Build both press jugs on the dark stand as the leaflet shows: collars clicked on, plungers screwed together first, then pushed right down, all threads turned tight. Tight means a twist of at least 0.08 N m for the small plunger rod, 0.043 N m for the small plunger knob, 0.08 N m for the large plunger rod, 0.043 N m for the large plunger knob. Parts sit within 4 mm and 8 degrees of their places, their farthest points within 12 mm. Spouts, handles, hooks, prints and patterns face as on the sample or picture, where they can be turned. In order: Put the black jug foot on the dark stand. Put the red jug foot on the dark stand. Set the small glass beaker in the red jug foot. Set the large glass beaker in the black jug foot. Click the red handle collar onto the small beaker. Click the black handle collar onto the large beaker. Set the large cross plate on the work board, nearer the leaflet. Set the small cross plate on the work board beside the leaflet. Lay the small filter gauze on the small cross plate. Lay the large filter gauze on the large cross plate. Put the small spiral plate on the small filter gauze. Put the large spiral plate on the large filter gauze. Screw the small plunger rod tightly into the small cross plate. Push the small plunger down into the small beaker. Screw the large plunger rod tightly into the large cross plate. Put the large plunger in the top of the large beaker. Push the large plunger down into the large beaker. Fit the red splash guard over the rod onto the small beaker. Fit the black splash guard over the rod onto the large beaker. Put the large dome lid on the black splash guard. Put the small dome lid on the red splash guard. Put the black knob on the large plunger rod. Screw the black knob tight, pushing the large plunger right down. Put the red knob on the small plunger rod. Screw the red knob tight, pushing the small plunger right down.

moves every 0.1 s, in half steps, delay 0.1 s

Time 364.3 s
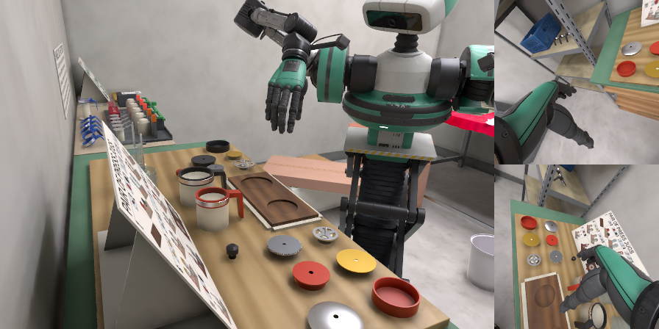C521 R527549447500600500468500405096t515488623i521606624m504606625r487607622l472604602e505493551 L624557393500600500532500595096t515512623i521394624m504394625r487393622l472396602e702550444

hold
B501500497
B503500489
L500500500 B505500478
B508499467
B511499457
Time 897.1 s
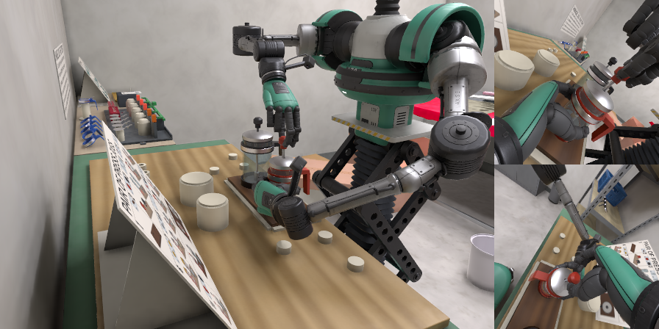C521 R524561455500600500524500403032t515524624i524570625m507570625r490540565l478540558e501510560 L524594454545523586588499453062t515491624i523414625m506413625r490457556l478458551e599552407

Rt500505500m500495500r500500501 Lt501492500
Ri500494500 Lm500504500
Rt500504500i500495500m500495500 Lt500492500
Rt500503499i499498499m499499499 Lt500490499m500505499
R499502498t502519494i498492497m499491496r500501498l500500499
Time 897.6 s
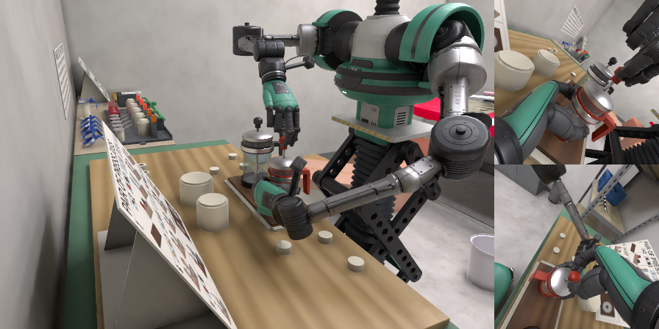C521 R523561455500600500524500403021t515528625i524563626m507565626r490540566l479539559e501510560 L524594454545523586589499453063t515492624i524414625m506413625r490457556l478458551e599552407

R499506498t504533486i498485494m499485493r500500497l500500497
R502510499t504536484i498483494m499482492l501500497 Lt500491500
R503514500t503526490i498487496m499485494r500500497 Lt500492500m500504500
R501516502t502525490i497488496r500500497l501501497 Lt500493500i500503500r500500501
R500516500500498500500t502523491i498490496m500486495r500500497 Ll501501501
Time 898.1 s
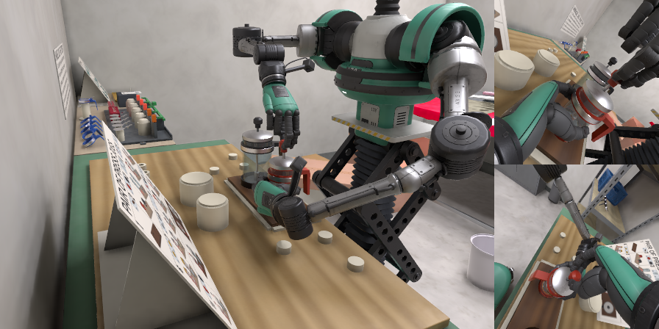C521 R524564454500600500524500403016t516532624i524561625m505564625r490540563l479539556e501511560 L524594454545523586589499454063t515492624i524414625m506413625r490457556l478458551e599552407

R500512500t501521492m501488495r500500497l500500498 Lt500492500
R500510500i499491497r500500497l500500498
Rt501523492i498490497m500488495l500500498e500494500 Li500504500
Rt501526490i498489496m499487495r500501498l500501498
R498508501501500502500t501527489i498488496m499486495 Ll500499500
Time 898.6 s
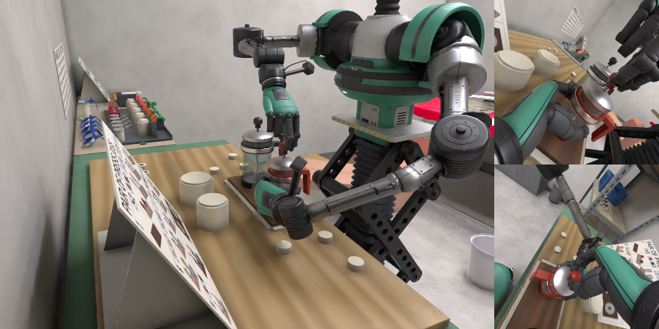C521 R524565454500600500525500403017t516531624i524561625m506564624r490540558l479540552e501512560 L524594454545524586589499454063t515492624i524414625m506413625r490457557l479459552e599552407

Rr499501499l500501499 Lt501492500
Rr499501499l500501499
R500508500500508500500
R499508498500524500500t500525490i498489496m500487494r500501499
R499508498502542499500
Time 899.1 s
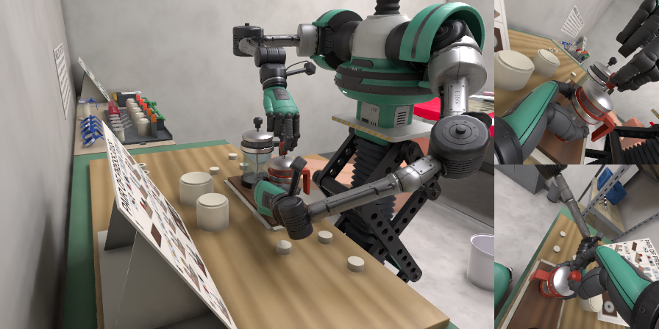C521 R524565454499600499521500402016t516531623i524560624m506564625r490541557l478541551e501511560 L524594454545523586589499454063t515492624i524414625m506413625r490457557l478458552e599552407

R497508500502560499500t501524491i498490496r500502499
R497508500501570502500
R497508500501574502500t506525491
R497508500500576500500
R496510501500576500500t510526491m498484494e508500454
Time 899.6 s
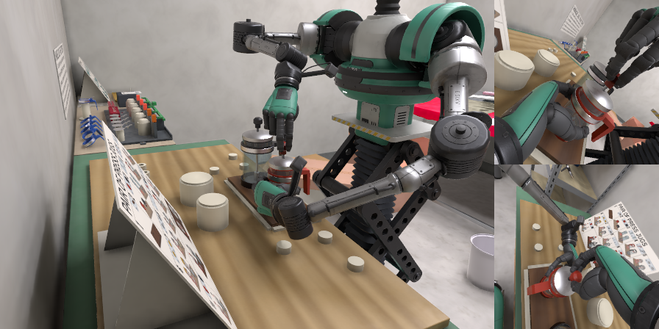C521 R524565454500600500465500406016t509531623i524558623m507565625r490543556l478541551e501508557 L524594454545523586588499453063t515491624i524413625m506413625r490457557l478458552e599552407

R497510503501570502500
R498510501501560502500
R498510501502544499500t510526490
R497510503502524499500 Lt501491500m500505499r500500499l500500499
hold
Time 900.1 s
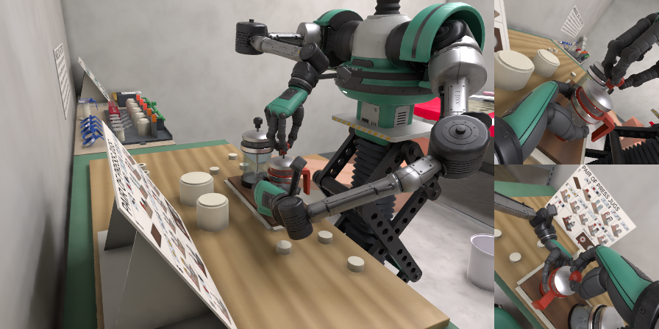C521 R524565454500600499424500435016t512531623i524559624m506565624r490543556l478541551e503508547 L524594454546523586588499453063t515491624i524413625m506413625r490457557l478458552e599552408

hold
R497506503t509527490
R498502501
Li499505500m500506499
R503504500 Lr500499499
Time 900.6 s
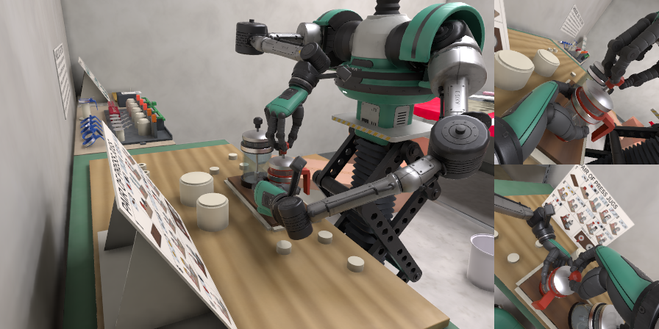C521 R524565454500600500423500437016t514531623i524559624m506565625r490543556l478541551e504508546 L524594454546523586588499453063t515491624i524413625m506413625r490457557l478458551e599552408

R504504499t507525490i497490497 L502500499t501490499
R504502499 Li500505500
L502500499
Rt505524491i498490496m500487494
Lt501492500i500504500m500505500
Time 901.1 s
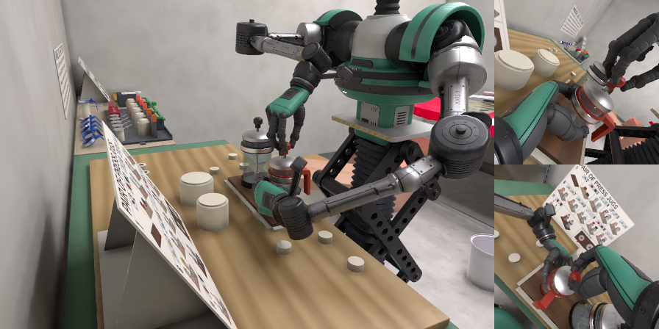C521 R524565454500600500423500437016t516531624i523560625m506564625r490543556l478541551e504508545 L524594454546523586588499453063t515491624i524414625m506413625r490457556l478458551e599552407

Rt504522492m500488495 Lt501493500m500504500r500501501
Rt503517495i499493498m500491497 Lt501495500i500502500m500503500
Rt501506498i500497499m500497499 Lt500498500i500501500m500501500r499500500
Rt500499500i500501500m500501500 Lt500501500i500499500m500499500r500499499
Rt500499500i500501500m500501500 Lt500501500i500499500
Rt500499500i499502500m500502500 Lt500502500i500498500m500498500
Rt500498500i500502500m500502500 Lt500502500i500497500m500498500
Rt500494500i500507500m500506500r500499501l500499501 Lt500507500i500495500m500495500r500501501l500501501
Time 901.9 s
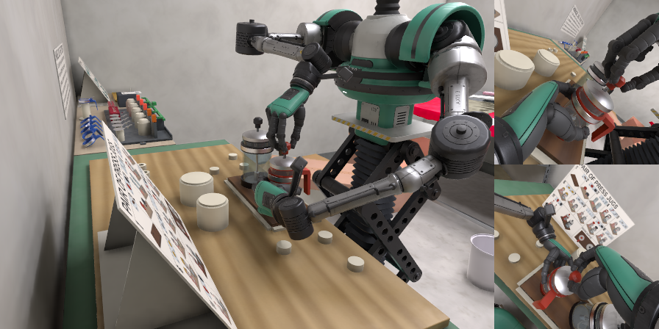C521 R524565454500600500422500437021t516528624i523563625m506567625r490543556l478541551e504508545 L524594454545523586589499453067t515493624i524411625m506411625r490457556l478458551e599552407

Rt500494500i500508500m500506500r500500503l501498503 Lt500510500i500492500m500492500r500500503l500500503
Rm500504500r500499504l500498505 Lt500508500i500495500m500494500r500501504l500501503
Ri500503501m500500501r500497505 Li500497500r500503505l501501506
Ri501501501r500498506 Lr500502506
Rt499500500l500501503 Lr500500504
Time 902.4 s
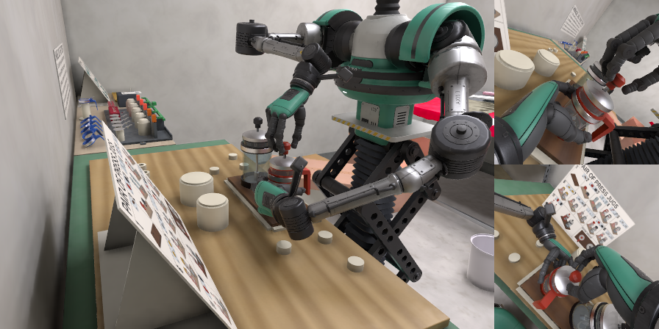C521 R524566454500600500422500437034t516522624i523571625m506572625r490541561l478539556e504508545 L524594454545523586589499454084t515503624i524404625m506404625r490459561l478460556e599552407

Rr500501503 Lr500500503l500500502
Rr500500502l501500502
Rl501500501
Lr500500501l501501501
Rl500500501
R500496500 L499498498
R500484500 L493494485
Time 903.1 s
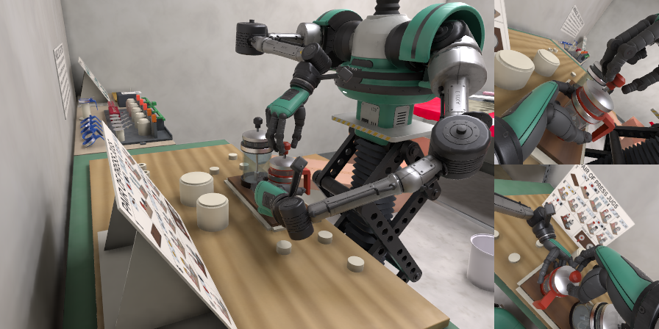C521 R524565454500600500422500437034t515522624i524571626m506571626r490540566l479540559e504508545 L524594454545523586589499453085t515503624i524403625m506404625r490460566l479461560e599552407

R498466501 L486492470
R494450508e497472513 L477488457
R483442520500498500500e495468528 L472484448498500501500
R462448542500492500500e489474561 L476474440487498506500
R443462566500490500500 L483464436473496512500
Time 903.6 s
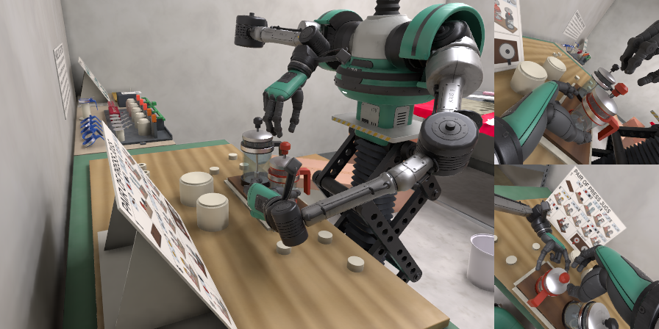C521 R522554457500600500423500436034t515522624i524571626m506571626r490540566l478540559e503503548 L519591443545525586589499454085t515503624i524403625m506404625r490460566l479461560e593550408

R433472579500488500500 L491452430459494519500
R433478579502488499500 L498446429448494525500
R432482578502488499500 L499440428442492527500
R432488578500488500500e515502605 L499442428441490529500
R430494579500488500500 L501444429439492527500
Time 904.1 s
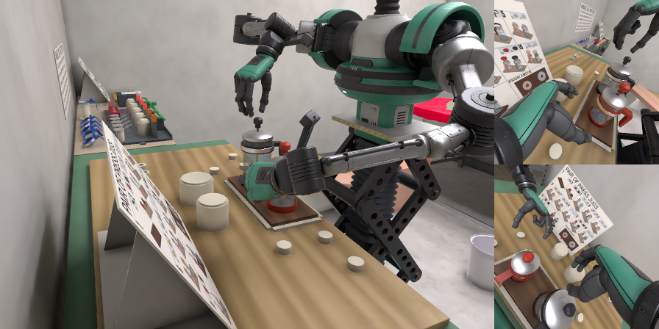C521 R502548479500600500432500427034t515522624i524571626m506571626r490540566l478540559e502503581 L516578421528571564592499461085t515503624i524403625m506404625r490460566l479461560e604534397

R432498581500488500500 L502446431440492524500e552440475
R432498581500488500500 L499444430441492523500
R430500579500490500500 L499448433443492522500
R430502579500490500500 L500456440447492518500
R430502579503488500500 L500462448455492514500
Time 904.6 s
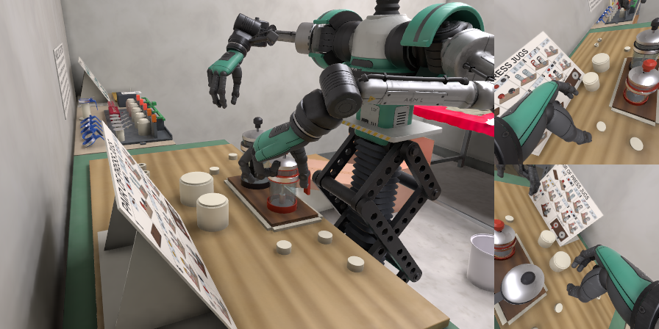C521 R486547498500600499439500421034t515522624i524571626m506571626r490540566l478540559e509505601 L515567403509597523595499467085t515503624i524403625m506404625r490460566l479461560e615523393

R430508579503488500500 L499472462468494511500
R430516579500488500500e533508546 L499482474478498508500
R432526578500488500500e531506540 L501492489488500505500
R435532575500490500500 L500498497496500501500
R440538568500490500500
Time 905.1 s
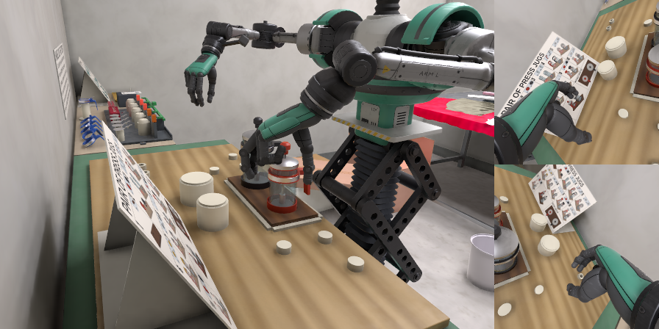C521 R466553521500600500448500414034t515522624i524571626m506571626r490540566l478540559e519509615 L515561395500600500596500471085t515503624i524403625m506404625r490460566l479461560e620518392

R446536561500490500500
R459528547501492502500
R473518533
R487508516
hold
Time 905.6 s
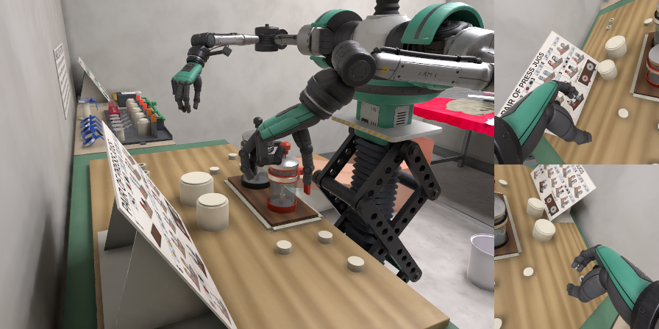C521 R456559532500600500453500412034t515522624i524571626m506571626r490540566l478540559e521511617 L514561395501600501596499471085t515503624i524403625m506404625r490460566l479461560e620518392

R500500500
R500500500500498500500
hold
hold
hold
hold
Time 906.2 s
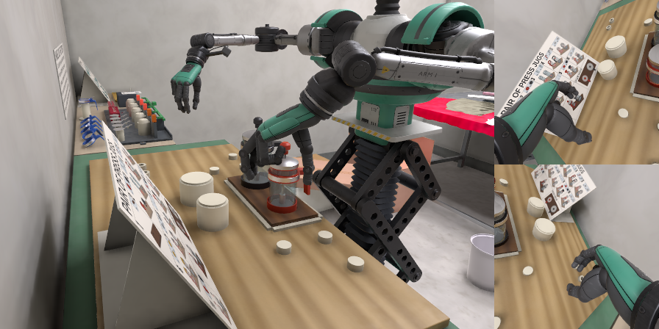C521 R456559533500600500454500411034t515522624i524571626m506571626r490540566l478540559e521511617 L515562395501600501596499470085t515503624i524403625m506404625r490460566l479461560e620518392

hold
hold
hold
hold
hold
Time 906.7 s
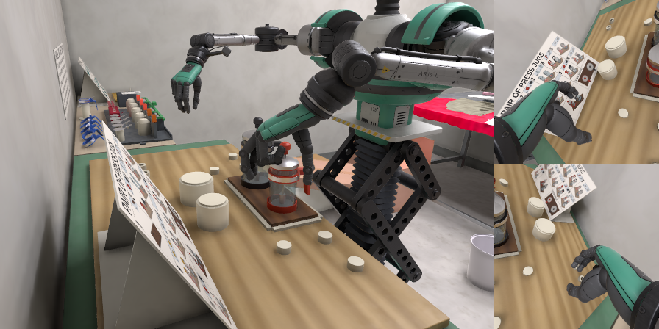C521 R456559532500600500454500411034t515522624i524571626m506571626r490540566l478540559e521511617 L515562395501600501596499470085t515503624i524403625m506404625r490460566l479461560e620518392

done
